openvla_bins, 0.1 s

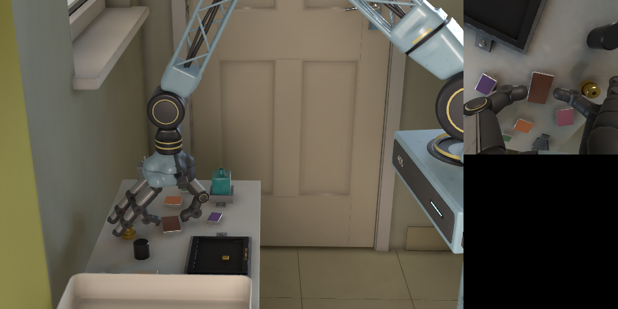R -139 151 1588, -1 92 39, -94 12 -32, 45, tips 0 -36 158, 30 125 157, 0 33 160, -30 125 157. Camera 796, -1 -91 -40

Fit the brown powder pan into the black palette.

128 129 128 128 128 128 76 128 128 128 128 128 128 128 128 128 128 128 128
